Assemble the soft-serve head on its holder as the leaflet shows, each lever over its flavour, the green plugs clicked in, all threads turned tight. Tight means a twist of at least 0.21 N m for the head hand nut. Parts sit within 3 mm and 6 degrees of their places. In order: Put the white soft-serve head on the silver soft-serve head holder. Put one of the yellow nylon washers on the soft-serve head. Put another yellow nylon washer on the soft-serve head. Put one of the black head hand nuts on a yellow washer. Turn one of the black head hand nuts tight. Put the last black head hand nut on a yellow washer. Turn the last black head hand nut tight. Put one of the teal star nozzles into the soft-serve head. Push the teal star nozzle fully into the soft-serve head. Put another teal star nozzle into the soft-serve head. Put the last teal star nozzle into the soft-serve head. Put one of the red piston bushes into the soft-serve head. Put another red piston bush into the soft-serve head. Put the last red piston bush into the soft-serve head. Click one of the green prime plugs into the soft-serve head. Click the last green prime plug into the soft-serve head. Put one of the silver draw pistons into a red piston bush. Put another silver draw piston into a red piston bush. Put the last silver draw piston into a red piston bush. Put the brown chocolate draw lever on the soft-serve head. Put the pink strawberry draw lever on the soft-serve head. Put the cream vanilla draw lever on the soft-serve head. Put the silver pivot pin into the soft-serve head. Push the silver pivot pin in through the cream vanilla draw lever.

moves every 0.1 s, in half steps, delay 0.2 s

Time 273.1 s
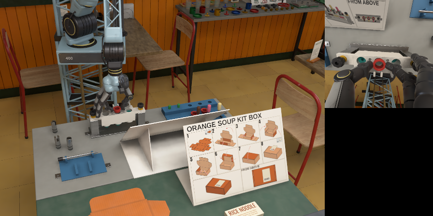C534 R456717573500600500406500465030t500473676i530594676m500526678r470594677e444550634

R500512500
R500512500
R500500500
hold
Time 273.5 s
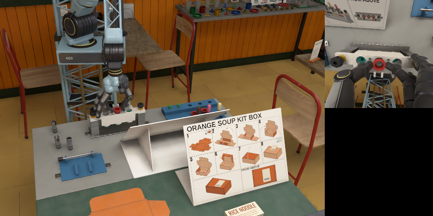C534 R456719574500600500406500465030t500473676i530594676m500526678r470594677e445550633

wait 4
Rt500507498m500489497
Rt500503499m500495499
Rt500499500m500501500
hold
Rt500499500m500501500
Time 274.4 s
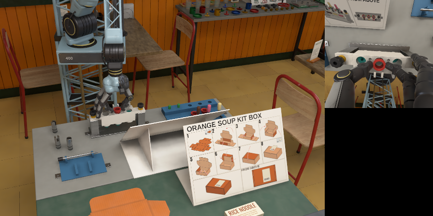C534 R456719574500600500406500465031t500472676i530594676m500527678r470594677e445550633

Rt500499500m500501500
Rt500497500i500504498m500502500r500504498
Rt500496500m500504500
Rt500495500m500504500
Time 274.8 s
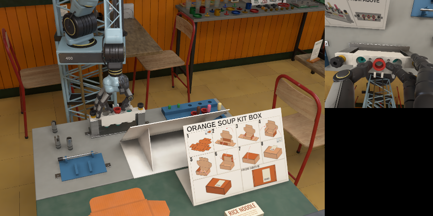C534 R456719574500600500406500465034t500471676i530594676m500528678r470594676e445550633

Rm500504500
Rt500497500m500503500
hold
Rt500498500i500508496m500502500r500508496
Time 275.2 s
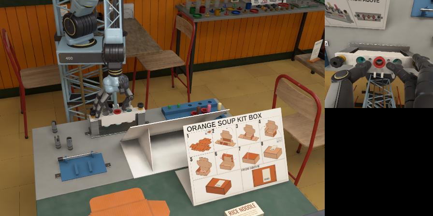C534 R456719574500600500406500465043t500466676i530598674m500532678r470598675e445550633

Rt500501500i500527483m500498500r500527482
Rt500505499i500522487m500493499r500522486
Rt500508498i500505497m500488497r500506496
R500484500t500500501i500498501m500501500r500498501
R504460501t500498501i500506495r500505495
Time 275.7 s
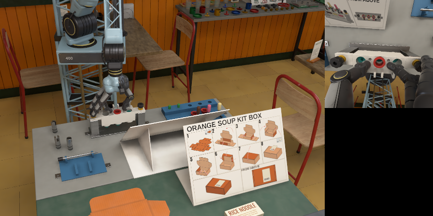C534 R456719574500600500406500465038t500467675i530620661m500529677r470620661e445550633

R529452511500496500500t500496501m500507502
R565460522500490500500r500507494
R591472528500486502500r500503498
R600482532500486502500
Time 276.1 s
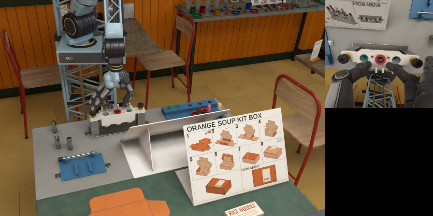C534 R460711575500600499407500463041t500467676i530624657m500531678r470623658e444547641

R602488532502486500500
R602492532502484498500
R603492530500484498500
R602494532500486498500
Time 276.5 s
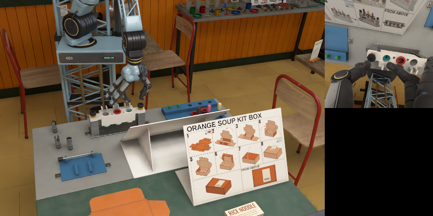C534 R482707582499600500411499454042t500466676i530625657m500531678r470625657e451548648

R602500532498486498500
R600506532497486495500
R600514534497484493500
R598522531495484493500
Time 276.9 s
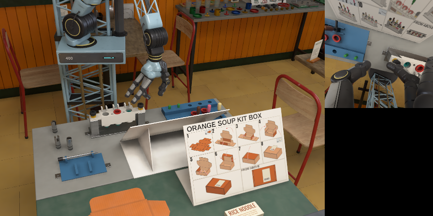C534 R504707589500600499417499444042t500466676i530625657m500531678r470625657e459551652

R595534529491486491500
R590544530490488488500
R585552529488488488500
R581562527486488488500
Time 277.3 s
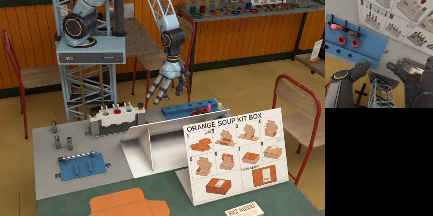C534 R526713596505600494424500435042t500466676i530625657m500531678r470625657e469557654

R579566526486490486500
R575566524486490486500
R554556516488492488500
R529544509493496493500
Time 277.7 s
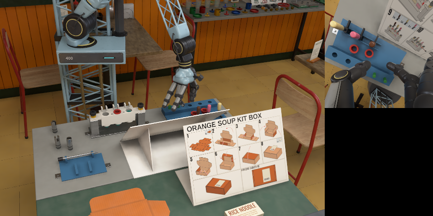C534 R544726602514598486430500429042t500466676i530625657m500531678r470625657e481566656

R510528504497498495500
R500514500
R498506500
hold
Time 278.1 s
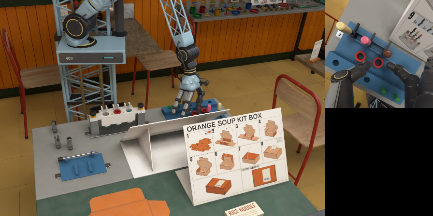C534 R550735604519597482432500426042t500466676i530625657m500531678r470625657e486571656

hold
hold
hold
R500514500
R502528500
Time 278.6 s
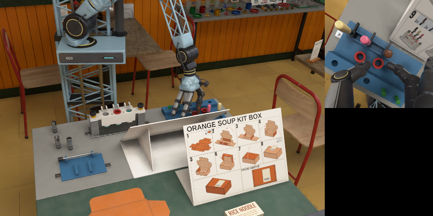C534 R550735604519597482432500427042t500466676i530625657m500531678r470625657e486571656

R502534500
R500530502
R498518502
hold
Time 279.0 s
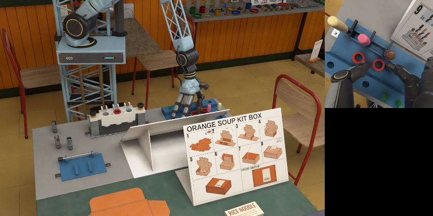C534 R550741604519597482432500427042t500466676i530625657m500531678r470625657e489575654

Rt500503500m500497500
Rt500504500m500496500
hold
Rt500505500m500496500
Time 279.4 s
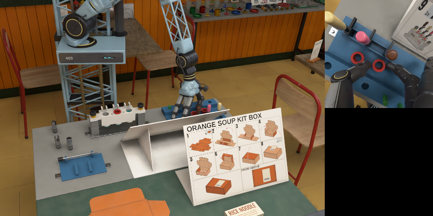C534 R550742604519597482432500427040t500467676i530625657m500530678r470625657e489575653

R498504498m500496500
Rt500505500m500496500
Rt500500501m500500501
Rt500503499i500499500m500497499r500499501
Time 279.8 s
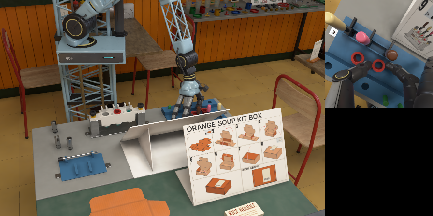C534 R550742604520597483432501427033t500470676i530625657m500526678r470625657e489575653

Rt500505498i500496503m500492497r500495504
Rt500508497i500492506m500489496r500493506
R496492499i500493506m500490497r500493506
R494466499i500495504r500492506
R481442495502500502500t500506499i500497502m500492498r500492506
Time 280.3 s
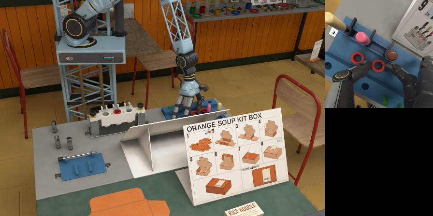C534 R550742604519597483432500427031t500470675i530614666m500525677r470619661e489575653

R452428484505500505500t500503499m500496499r500492506
R427428475507500507500t500503500i500500499r500492505
R415432473509502509500i500500499m500494499r500496503
R411438472510502512500t500505499i500497502m500493498r500498501
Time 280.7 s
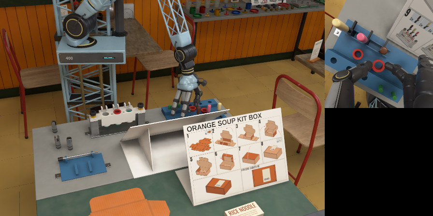C534 R543729602517597484432500427032t500471675i530610669m500525677r470611668e478564653

R410440470510502512500t500506499i500492505m500492498r500496502
R408440470509502509500t500507498i500492505m500491497r500497502
R407442471509502509500t500507498m500489497r500495502
R403448471509502509500i500496502r500496502
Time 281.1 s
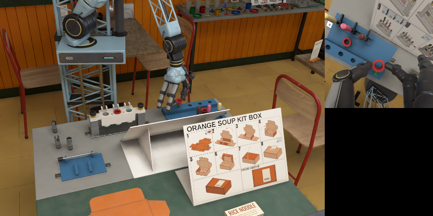C534 R524716596510599490431500428031t500471676i530605671m500525678r470605672e464554651

R402454467507502507500t500507498i500496502
R398462468r500495502
R396474468498502500500i500497501
R393492469492502497500t500506498i500497501m500491497r500495502
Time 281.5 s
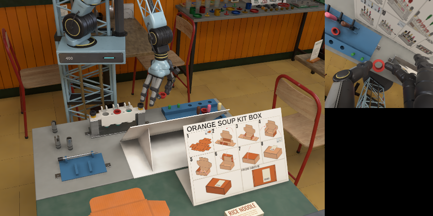C534 R503705589506600495430501429031t500471676i530600674m500525677r470601674e449546650

R393514469489502490500t500505499i500497501m500492498r500497501e449482492
R409526474488502488500i500499500m500493498r500499500e464490486
R438526482489502492500t500504499i500503499m500494499r500503499e478496484
R459524490493502495500t500505499i500504498m500493498r500505498e487500482
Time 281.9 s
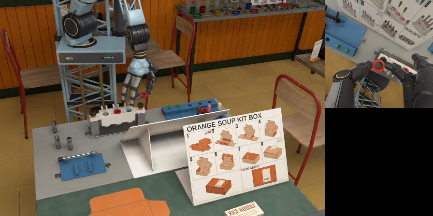C534 R481705582512599489429501430031t500471676i530596676m500525678r470595676e438542648

R465524491493502495500i500502499m500492498r500502499e486502476
R465524489493500495500t500504499m500494498e479502468
R471528491495500495500i500502499r500502499e480506460
R482536497t500503499i500504498r500504498e483512453
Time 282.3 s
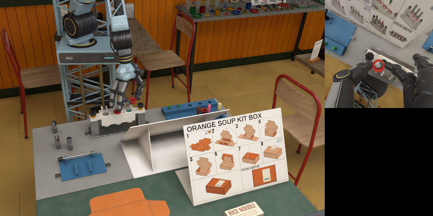C534 R472710579516597483429500430031t500471676i530599674m500526678r470598674e434543642

R494530497498500500500i500505497m500495499r500506497e488512460
R498516498i500505497r500505497e493506477
R500504502i500504498r500504498e497502491
Rr500503498e498500498
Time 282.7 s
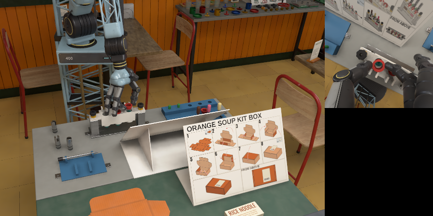C534 R469717578518597482429500430032t500471676i530603672m500526678r470603672e431545634

R500500500i500502499
Rr500502499
R500500500
hold
hold
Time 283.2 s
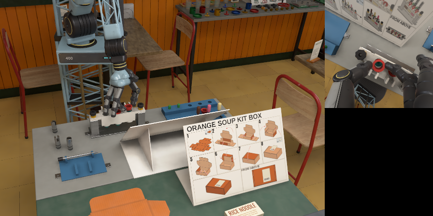C534 R469717578518597482429500430032t500471676i530607670m500526678r470607670e431545634

hold
R502502500
R502504500
R502508500
R500510500
R498510500
R500510500
